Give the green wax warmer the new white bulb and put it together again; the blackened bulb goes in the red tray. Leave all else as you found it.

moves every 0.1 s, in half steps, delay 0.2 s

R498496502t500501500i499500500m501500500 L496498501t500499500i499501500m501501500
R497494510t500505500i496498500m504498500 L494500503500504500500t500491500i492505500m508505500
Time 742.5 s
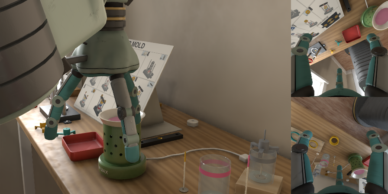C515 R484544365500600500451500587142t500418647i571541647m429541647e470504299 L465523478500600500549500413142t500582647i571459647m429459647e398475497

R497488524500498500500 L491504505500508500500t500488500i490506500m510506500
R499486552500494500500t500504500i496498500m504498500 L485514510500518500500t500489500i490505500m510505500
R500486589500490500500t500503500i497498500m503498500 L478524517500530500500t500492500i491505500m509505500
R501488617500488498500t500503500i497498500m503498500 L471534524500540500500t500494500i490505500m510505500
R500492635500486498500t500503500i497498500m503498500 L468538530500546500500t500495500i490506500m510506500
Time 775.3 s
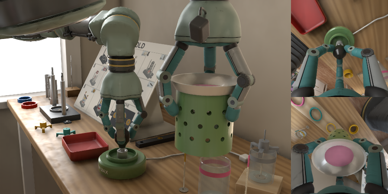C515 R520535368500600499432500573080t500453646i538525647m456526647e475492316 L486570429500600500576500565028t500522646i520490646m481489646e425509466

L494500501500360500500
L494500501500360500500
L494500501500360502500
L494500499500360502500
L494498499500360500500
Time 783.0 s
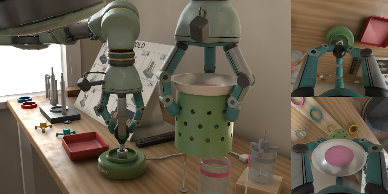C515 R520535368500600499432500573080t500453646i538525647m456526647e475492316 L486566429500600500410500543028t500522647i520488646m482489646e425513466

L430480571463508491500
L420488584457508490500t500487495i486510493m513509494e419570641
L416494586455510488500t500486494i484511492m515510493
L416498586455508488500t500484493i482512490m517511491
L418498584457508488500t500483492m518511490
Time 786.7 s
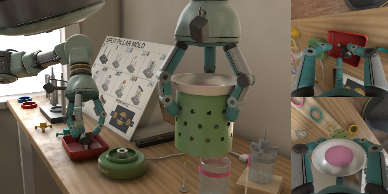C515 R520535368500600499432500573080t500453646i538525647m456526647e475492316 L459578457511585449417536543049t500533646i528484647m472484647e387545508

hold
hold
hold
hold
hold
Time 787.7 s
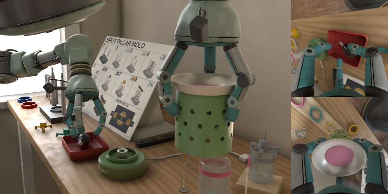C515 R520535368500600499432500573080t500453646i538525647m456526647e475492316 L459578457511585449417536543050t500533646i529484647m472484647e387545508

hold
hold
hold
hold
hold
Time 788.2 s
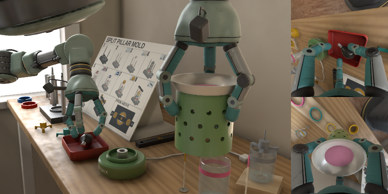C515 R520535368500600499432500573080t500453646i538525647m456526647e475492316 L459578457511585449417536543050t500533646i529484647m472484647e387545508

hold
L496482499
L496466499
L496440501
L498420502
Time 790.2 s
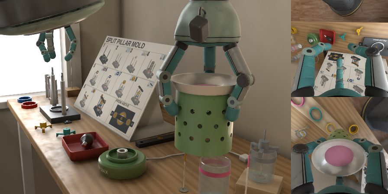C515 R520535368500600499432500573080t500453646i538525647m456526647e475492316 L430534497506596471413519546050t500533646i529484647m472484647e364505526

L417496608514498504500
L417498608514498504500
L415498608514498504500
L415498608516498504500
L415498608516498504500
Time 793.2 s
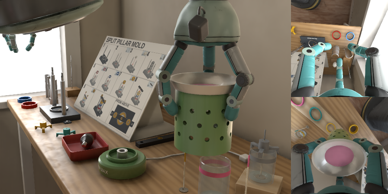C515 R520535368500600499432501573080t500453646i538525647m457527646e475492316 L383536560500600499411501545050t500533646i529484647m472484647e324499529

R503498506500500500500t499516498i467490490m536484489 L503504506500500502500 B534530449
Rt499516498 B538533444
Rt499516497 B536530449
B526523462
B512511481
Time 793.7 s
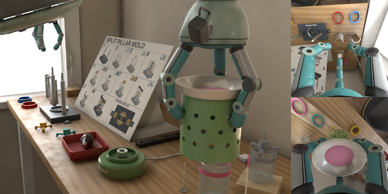C515 R523535363500600499443501582080t500453647i538525647m457527646e470492317 L416537572499600499418500558050t500533646i529484647m472484647e356498551

hold
hold
hold
L505504507
hold
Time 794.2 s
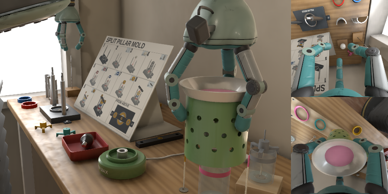C515 R522534358501600500448500585080t500453647i538525647m457527646e468492316 L425535573500600500421500562050t500533646i529484647m472484647e361498555

hold
hold
hold
hold
hold
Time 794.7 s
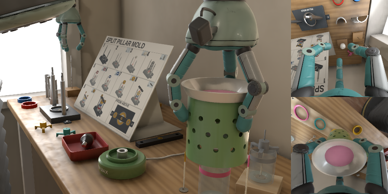C515 R523535360500600500448500585080t500453647i538525647m457527646e469492317 L426536575500600499421500562050t500533646i529484647m472484647e362498555

hold
hold
L503506504500506500500
L508516513500512500500
L523538527500524500500
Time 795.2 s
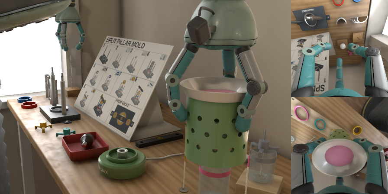C515 R523535360500600500448500585080t500453647i538525647m457527646e469492317 L426536575500600499421500562050t500533646i529484647m472484647e362498555

L533556541500534500500
L544570550500544498500
L547578553502546498500
L550582547502542498500
L552584537502534498500
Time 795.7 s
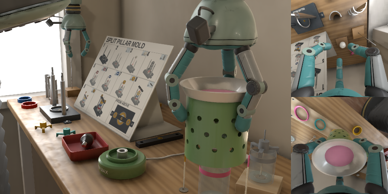C515 R523535359500600500448500585080t500453647i538525647m457527646e469492317 L432546581500600499436501576050t500533646i529484647m472484647e370501555

L543572522502522498500
L533556510
L518532502
hold
L500502498500500500500
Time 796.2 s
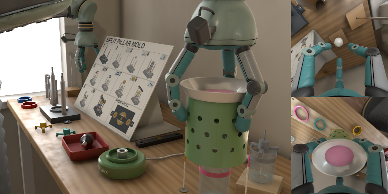C515 R523535359500600500448500585080t500453647i538525647m457527646e469492316 L442561588500600500451500587050t500533646i529484647m472484647e380507553

hold
L498496498
hold
L499500496t500499500i497502499m503502499
L497510494t500494498i491505497m509505497
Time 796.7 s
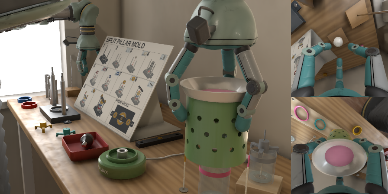C515 R523535359500600500448500585080t500453647i538525647m457527646e469492316 L443563588500600500452500588050t500533646i529484647m472484647e381507553

L497528492t500498500i496502499m504502499
L497550492t500493498i491505497m509505497
L497562492t500502502i504498502m496498502
L497564494t500502501
L497554496
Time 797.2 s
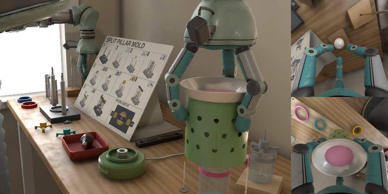C515 R523535359500600500448500585080t500453647i538525647m457527646e469492316 L443570587500600500452500588034t500527645i521488645m479488644e380511553

L496542497
L498526498i501499500
hold
L498502498
hold
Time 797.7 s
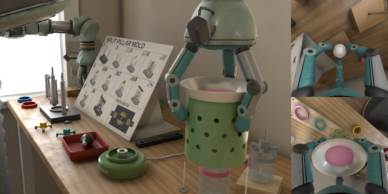C515 R523535359500600500448500585080t500453647i538525647m457527646e469492316 L443579586500600500452500587045t500531647i527485647m474485647e380515553

hold
Lt500492500i492504500m508504500
Lt500488500i489506500m511506500
Lt500488500i489506500m511506500
Lt500498500i498502499m503502499
Lt500496497i493505495m508505495
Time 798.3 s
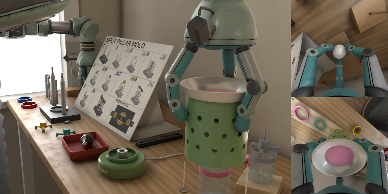C515 R523535359500600500448500585080t500453647i538525647m457527646e469492316 L442578586500600500452500587030t500522648i520488648m480488648e380515553

Lt500491495i486508492m514508492
Lt500487494i483509491m516509491
Li484508492
hold
hold
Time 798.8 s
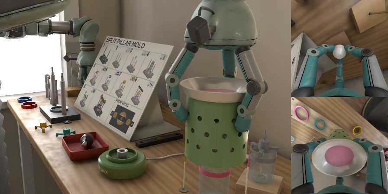C515 R523535359500600500448500585080t500453647i538525647m457527646e469492316 L442579586500600500452500587028t500522646i520489646m481489646e380515553

L498480498
L496462497500500498500
L488428496
L475402493
L456382480
L442376468
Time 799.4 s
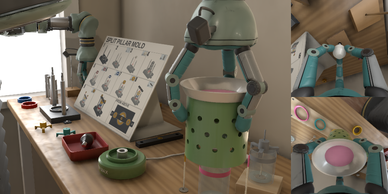C515 R523535360500600500448500585080t500453647i538525647m457527646e469492316 L441570586501600500452500588028t500522646i520489646m481489646e377511554

L433376457
L430380450
L437384439
L446390424
L467402403
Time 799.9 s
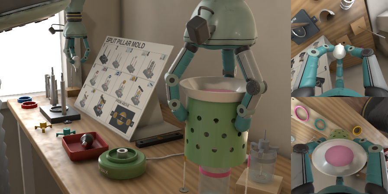C515 R523535359500600500448500585080t500453647i538525647m457527646e469492316 L429546578501600500452500587028t500522646i520489646m481489646e363502555

L487420385500502502500
L511444372
L530466367
L545482363
L550492363
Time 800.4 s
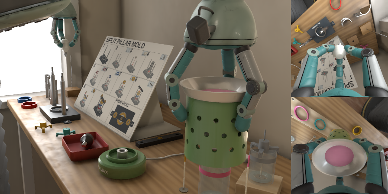C515 R523535359500600500448500585080t500453647i538525647m457527646e469492317 L427530556501600501452499588028t500522646i520489646m481489646e361497555

L554496364
L554498366
L556500366
L556502366
L556504366
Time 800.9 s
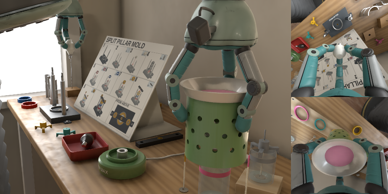C515 R523535359500600500448500585080t500453647i538525647m457527646e469492317 L440530526500600501452499588028t500522646i520489646m481489646e377496553

L556504366
L558506367498502498500
L558508368
L558512368
L560514371
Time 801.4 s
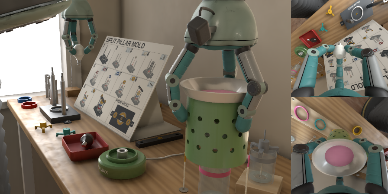C515 R523535359500600500448500585080t500453647i538525647m457527646e469492317 L451531501500600501453500588028t500522646i520489646m481489646e401497544

L560516371
L560516371
L560518371
L560518371t500488494i485509493m515507493
L559518373500502500500
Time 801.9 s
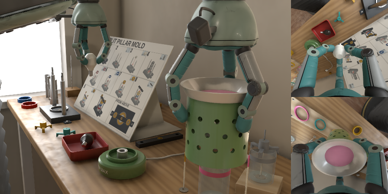C515 R523535359500600500448500585080t500453647i538525647m457527646e469492316 L465535472500600500453500588028t500522646i520489646m481489646e423499527

L559518373
L559520373
L559522373
L557534378
L554552386
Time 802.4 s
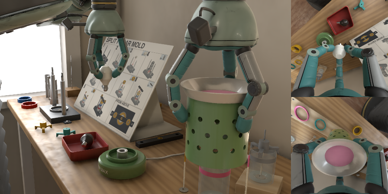C515 R523535359500600500448500585080t500453647i538525647m457527646e469492316 L477539448500600501454499589028t500522645i520489646m482489646e440500504

L543578407
L532594430
L517590460
L507570481
L501540494
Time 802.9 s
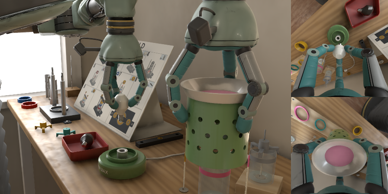C515 R523535359500600500448500585080t500453647i538525647m457527646e469492317 L486556429500600501454499589028t500522645i520489646m482489646e447510486

hold
Lm514509493
hold
hold
hold
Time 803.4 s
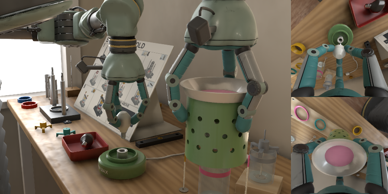C515 R523535359500600500448500585080t500453647i538525647m457527646e469492317 L487560428500600501454500589028t500522645i520489646m481489646e447514485

Rt499516497
L495498505
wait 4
L496500501500496500500
L496502503498492500500
L493510505498482500500
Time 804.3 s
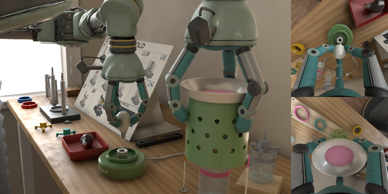C515 R523535359500600500448500585080t500453647i538525647m457527646e469492317 L486560429500600500454500589028t500522645i520489646m481489646e447514486

L493516507498474500500
L491522505500466500500
L493522505500464500500
L496520503500468500500
L496516501500476500500
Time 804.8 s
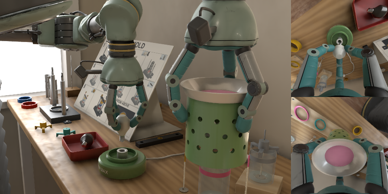C515 R523535359500600500448500585080t500453647i538525647m457527646e469492317 L486563429500600500441500580028t500522645i520489646m481489646e446518487

L496516501500486500500
L496516501
L496516501
L498514502
L498510502
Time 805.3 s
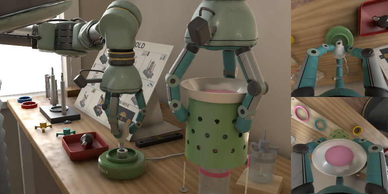C515 R523535359500600500448500585080t500453647i538525647m457527646e469492317 L485568430500600500430500572028t500522645i520489646m481489646e446522487

Li484508492
hold
hold
L496498501500542500500t501488495i483510491m516509492
L496500501500586500500t501487494i482510490m517509491
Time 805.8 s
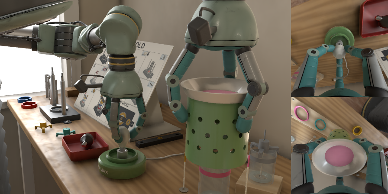C515 R523535359500600500448500585080t500453647i538525647m457527646e469492316 L486570430500600500430500572028t500522645i519488646m481489646e446523487

L496500501500622500500i482511491
L496500501500634500500i483511491m518509491e502474502
L498500502500638500500
L498500502500638500500
L498500502500640500500
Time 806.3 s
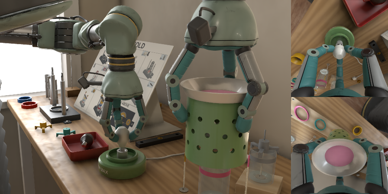C515 R523535359500600500448500585080t500453647i538525647m457527646e469492317 L486570429500600500487500599028t500522645i519488646m481490646e446518488

L496500501500640500500
L496500501500640500500
L496500501500638500500
L496500501500638500500
L496500501500638500500i484512491m519508491e503480490
